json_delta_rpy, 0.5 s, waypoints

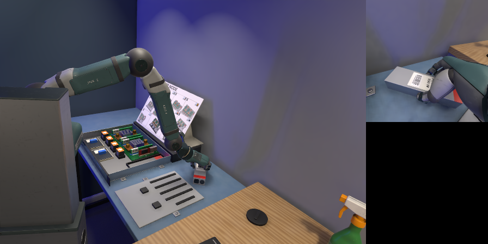R 200 -610 883, 46 -21 -86, -41 -91 0, 31, tips 11 15 124, 16 78 126, 6 43 66. Base. Camera -763 -313 1548, 90 -18 -40, -15 -98 9

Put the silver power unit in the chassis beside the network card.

{"arm": {"position": {"x": -2.8, "y": 0.7, "z": -0.5}, "rotation": {"roll": -5.8, "pitch": -12.4, "yaw": -8.5}, "grip": 0.17, "thumb": {"thumb_x": 6.2, "thumb_y": 13.9, "thumb_z": -1.8}, "index": {"index_x": 1.0, "index_y": -16.2, "index_z": -3.3}, "middle": {"middle_x": 0.0, "middle_y": 1.0, "middle_z": -3.0}}}
